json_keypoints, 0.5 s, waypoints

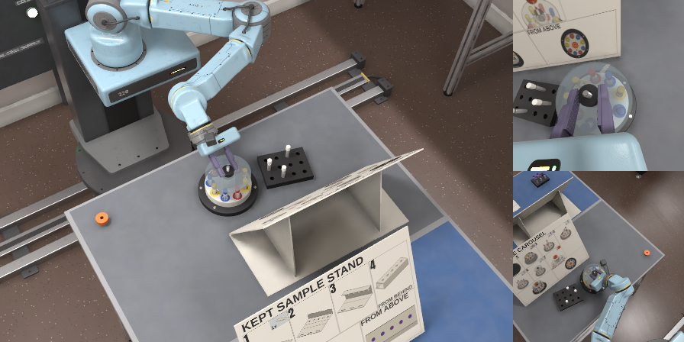R 658 22 98, 83 4 -55, 5 -100 0, 27. Camera 1476 -425 1445, -47 32 -82, 52 85 3
{"arm": {"points": [558.3, 17.2, 164.9, 656.9, 45.3, 98.3, 659.3, -1.4, 98.5]}}

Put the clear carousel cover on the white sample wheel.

{"arm": {"points": [558.2, 17.1, 161.7, 656.5, 52.9, 95.2, 659.7, -8.9, 95.5]}}
